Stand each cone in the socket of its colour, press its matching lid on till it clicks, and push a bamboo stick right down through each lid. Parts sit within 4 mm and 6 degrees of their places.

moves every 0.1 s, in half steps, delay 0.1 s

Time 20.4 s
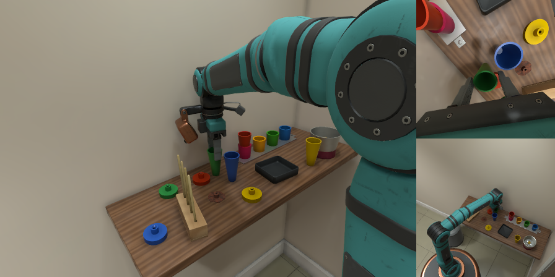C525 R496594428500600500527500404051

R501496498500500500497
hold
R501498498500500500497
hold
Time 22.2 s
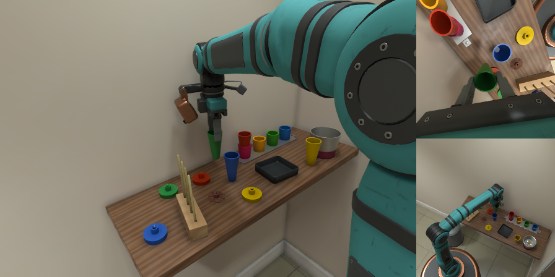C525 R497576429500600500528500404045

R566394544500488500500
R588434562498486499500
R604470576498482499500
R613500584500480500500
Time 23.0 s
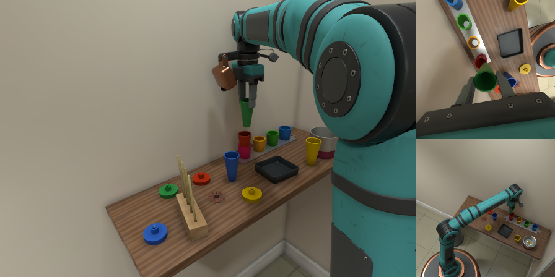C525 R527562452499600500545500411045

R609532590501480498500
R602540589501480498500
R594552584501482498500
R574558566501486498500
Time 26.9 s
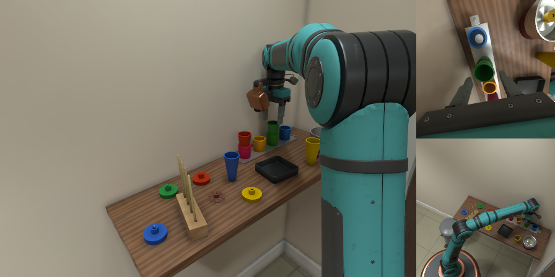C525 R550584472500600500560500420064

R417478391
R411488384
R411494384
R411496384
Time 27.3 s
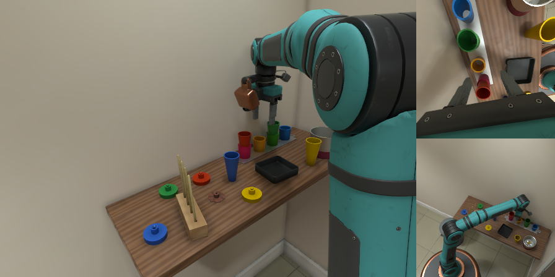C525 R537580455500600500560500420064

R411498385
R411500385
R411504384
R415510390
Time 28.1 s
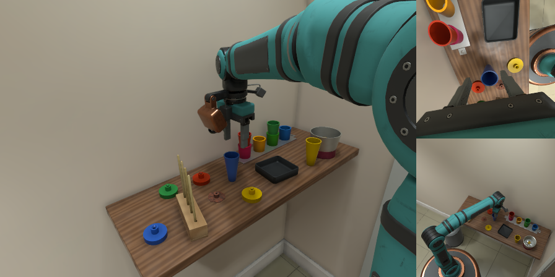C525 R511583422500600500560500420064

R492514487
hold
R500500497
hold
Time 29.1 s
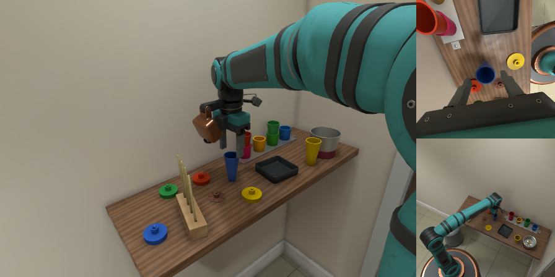C525 R509588419500600500560500420064

R500526497500500500497
R500518497
R500510497500500500497
hold
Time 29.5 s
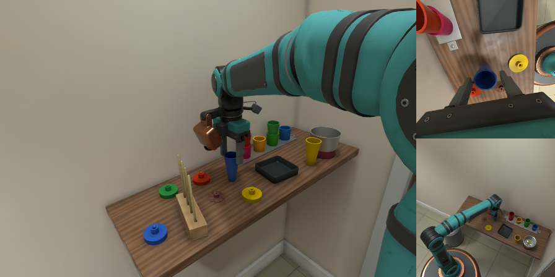C525 R509593419500600500560500420061

R500500497501500498497
hold
R501498498500500500497
hold
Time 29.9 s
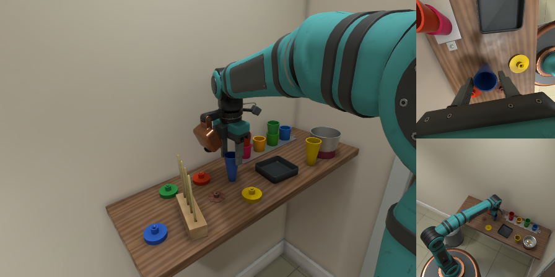C525 R508594419500600500560500420055

R501496498502500501497
hold
R500496497500500500497
R500498497500500500500
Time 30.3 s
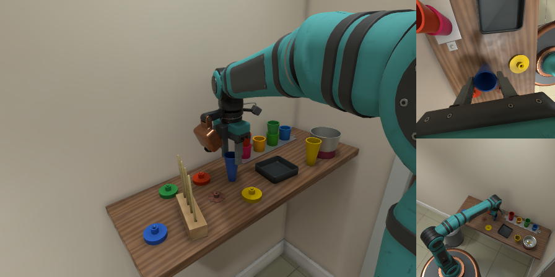C525 R509594419500600500560500420049

R498498499500500500497
hold
hold
hold
R501480498
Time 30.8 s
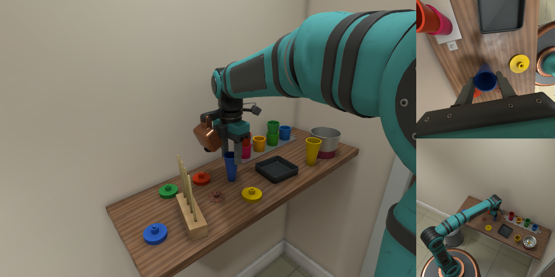C525 R508594419500600500560500420046

R503458500
R506424505
R515398514
R530382530
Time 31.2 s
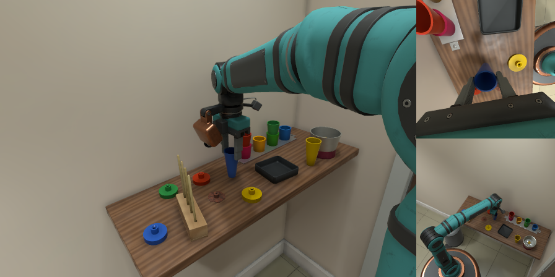C525 R509589419500600500560500420046

R545382546
R563398566
R574418582
R586444596
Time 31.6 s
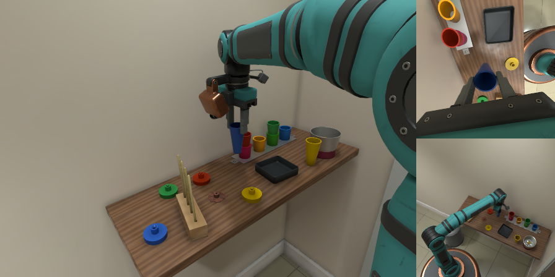C525 R515570426500600500560500420046

R592464601
R597480604
R596492606
R596498606
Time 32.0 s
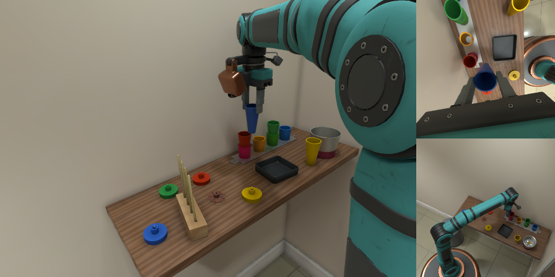C525 R529563443499600500560500420046

R596500606
R596500606
R597500604
R597502604
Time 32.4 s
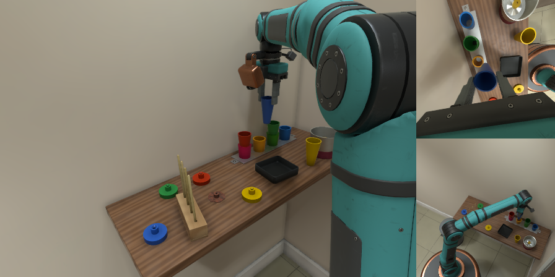C525 R545563461499600500560500420046

R594510602
R587532594
R575554583
R554568558
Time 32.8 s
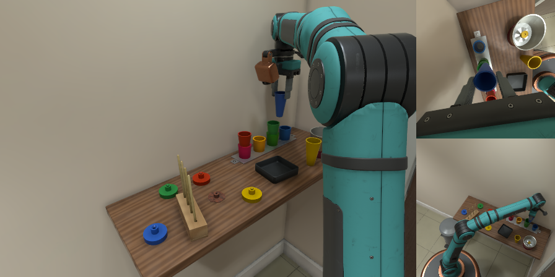C525 R561565478499600500560500420046

R534570535
R515556514
R505538504
hold
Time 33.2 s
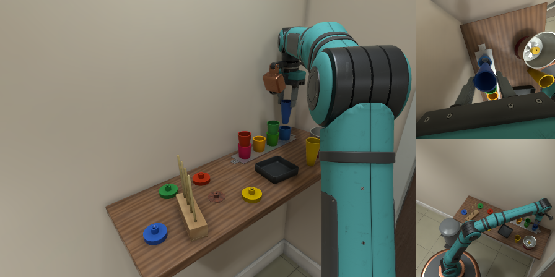C525 R568577486500600500560500420046

R500506497
hold
hold
hold
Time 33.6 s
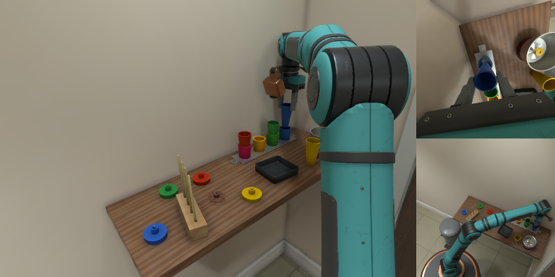C525 R568579487500600500560500420046

R500508497
R501522498
R500540500
R501552498
R501554498
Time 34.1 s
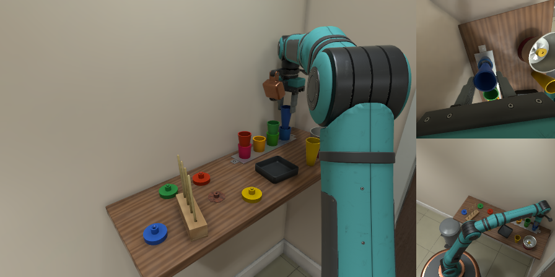C525 R568582487500600500560500420046

R500548497
R500534497
R500522497
R500510497
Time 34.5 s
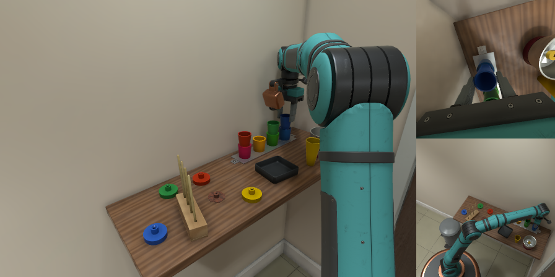C525 R568592487500600500560500420046

hold
hold
hold
R500496497500500500513
hold
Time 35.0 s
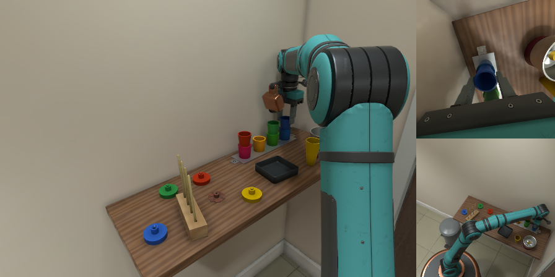C525 R568593487500600500560500420046

R500494497
hold
hold
hold
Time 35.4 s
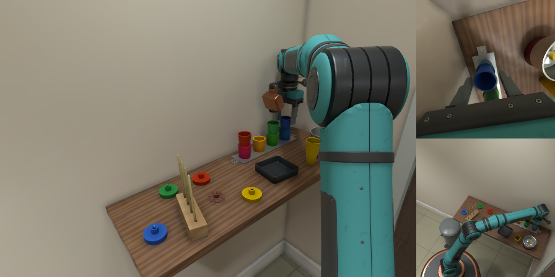C525 R568592487500600500560500420059

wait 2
R501482498
R501466496
R503444482
R505432459500500500504
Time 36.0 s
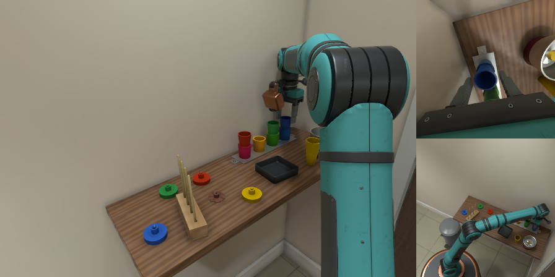C525 R568591487500600500560500420059

R509434427
R515450399
R519470380
R521486371
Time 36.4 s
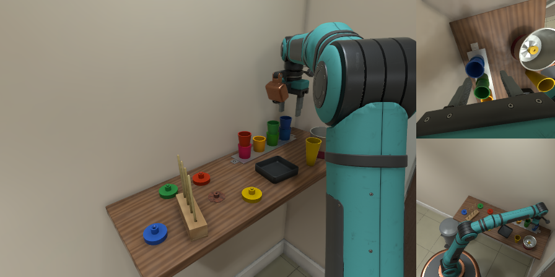C525 R570581478500600500560500420063

R521496368
R521500368
R519506370
R518512379
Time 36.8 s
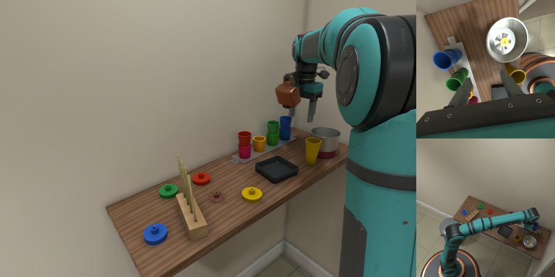C525 R574580454500600500560500420063

R514520401
R510524426
R509524454
R503520475
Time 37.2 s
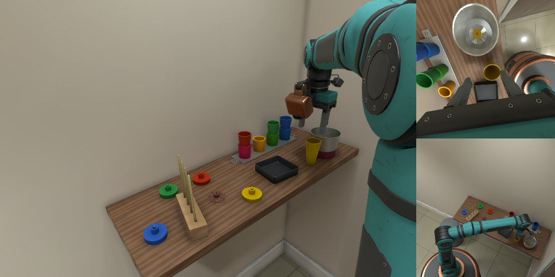C525 R576583439500600500560500420063

hold
R499504494
hold
hold
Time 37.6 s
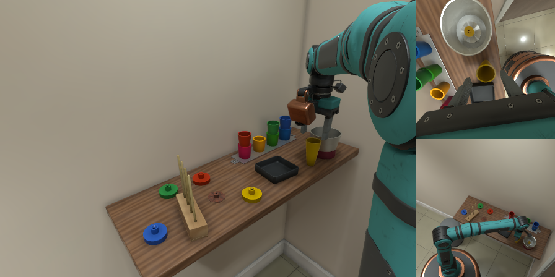C525 R576586436500600500560500420063

hold
R501506498
R501516498
R501528498
R501534498
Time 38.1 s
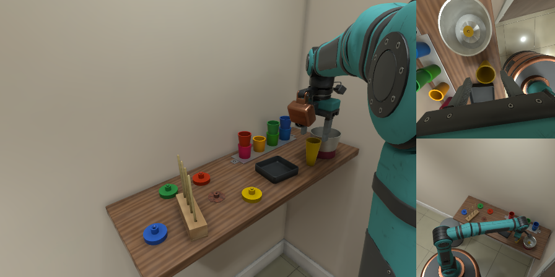C525 R576588436500600500560500420063

R500532497
R500526497500500500497
R500516497
R500508497500500500497
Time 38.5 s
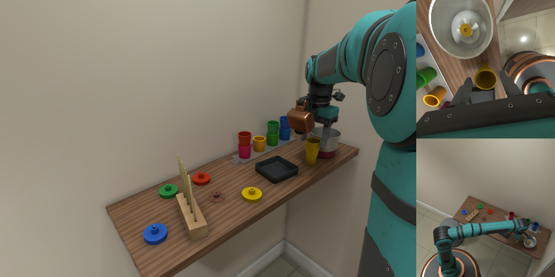C525 R577593436500600500560500420060

hold
R500498497500500500497
hold
R500498497500500500497
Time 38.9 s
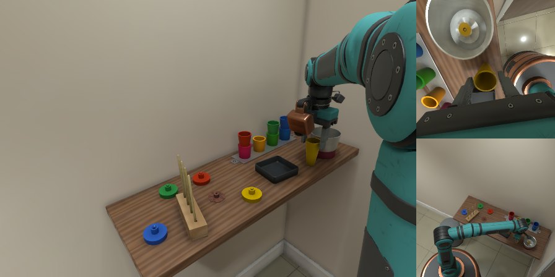C525 R577594436500600500560500420054

hold
R500498497500500500497
hold
R501496498503500500497
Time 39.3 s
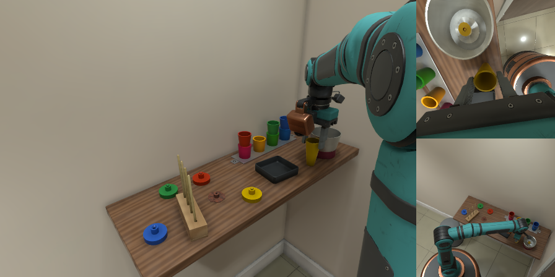C525 R576594436500600499560500420048

hold
R501496496500500500497
R500498497500500500500
R500498497
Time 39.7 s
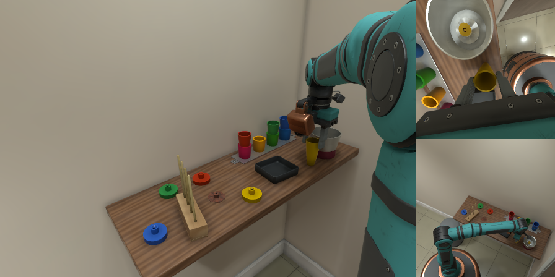C525 R577594436500600500560500420046

hold
hold
R498480499
R494460501
R478432513
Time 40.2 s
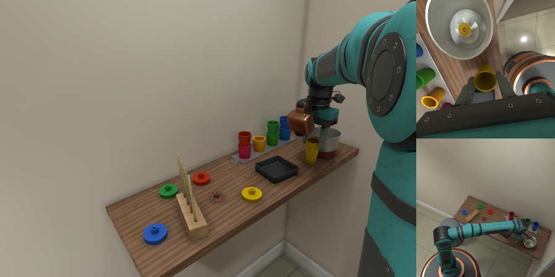C525 R577594436500600500560500420046

R457418528
R430422550
R411436566
R396454577
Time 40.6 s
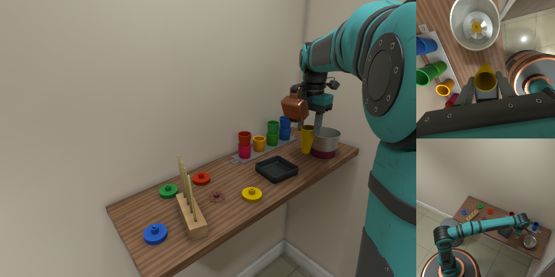C525 R571582441500600500560500420046

R389466579
R386478580
R390486578
R406498567
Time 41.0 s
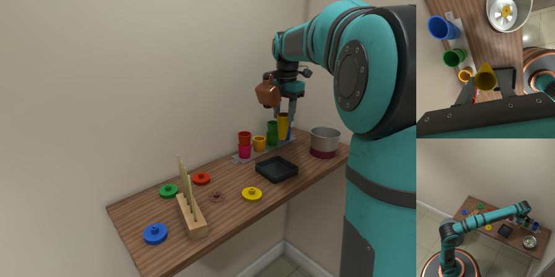C525 R551576455501600500559500420046

R426510552
R452518532
R474518515
R489512504
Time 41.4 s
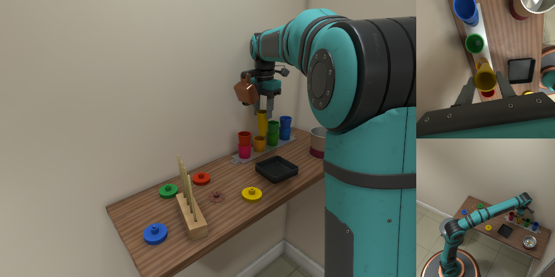C525 R540577464500600500560500420046

hold
hold
hold
R500510497
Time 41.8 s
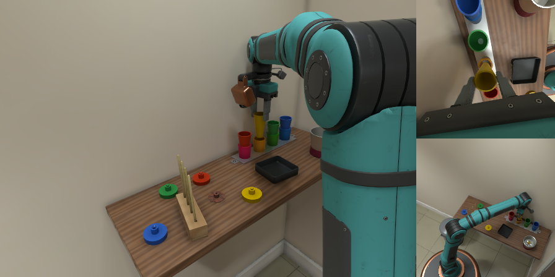C525 R538579465500600500560500420046

R500522497
R500540497
R500552497
R500554497
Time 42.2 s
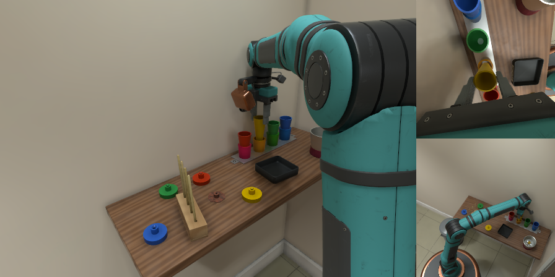C525 R538585465500600500560500420046

R500550497
R500536497
R500524497
hold
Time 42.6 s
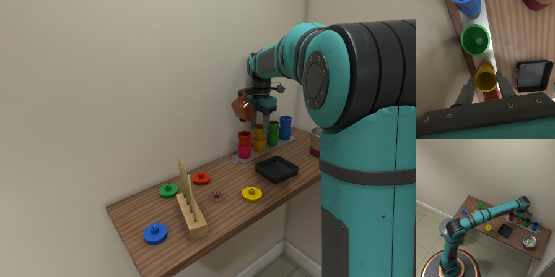C525 R538592465500600500560500420046

hold
hold
R500498497500500500514
R500496497
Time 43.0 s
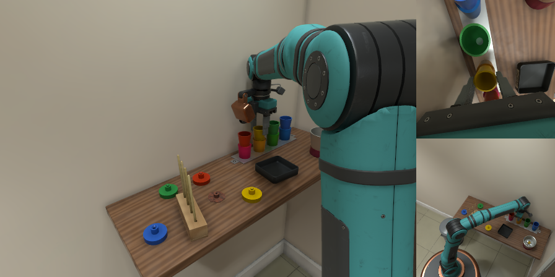C525 R538593465500600500560500420047

hold
hold
hold
hold
hold
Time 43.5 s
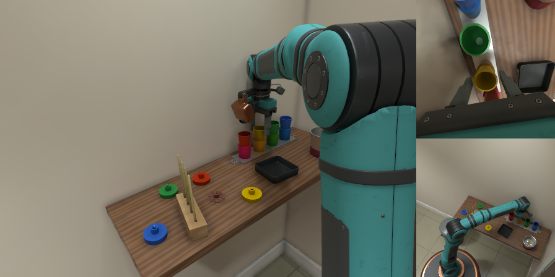C525 R538593465500600500560500420060

hold
R500480497
R498462496
R487436480500504500500
R471422461500510500497
R450426433500518500500
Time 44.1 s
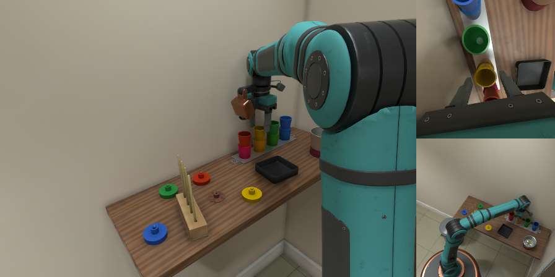C525 R537587464500600500559500419060

R432438413500522500500
R421454399500526500497
R416464393500526500500
R415472391500528500497
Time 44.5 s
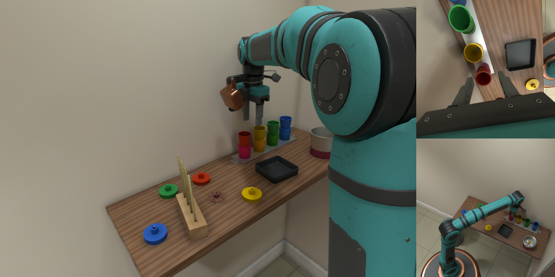C525 R528578452500600500550500413054

R415474390499528502500
R413474388499528502497
R414472390499528502500
R413472390500528500497
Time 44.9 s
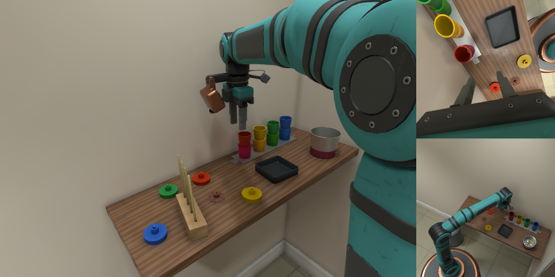C525 R514573435500600500535500406048

R414472391500528500500
R413474390499528502497
R414474389500528502500
R414474389500528502497
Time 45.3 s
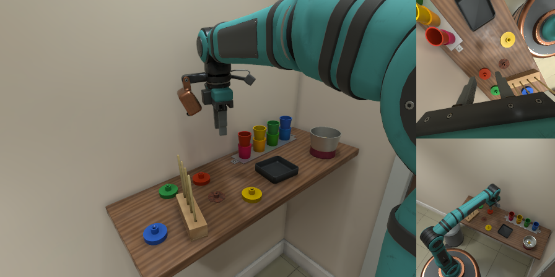C525 R499569417501600500519500402042

R414474389500528502500
R414472391500528502497
R414472389500528502500
R414472391500528500497
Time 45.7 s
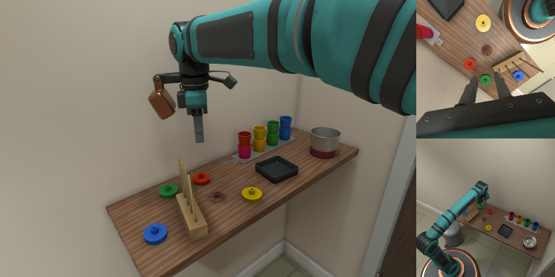C525 R485565399500600500503500400036

R413476391500528500500
R417488394498528502500
R421504401498526502500
R432540412498522502500
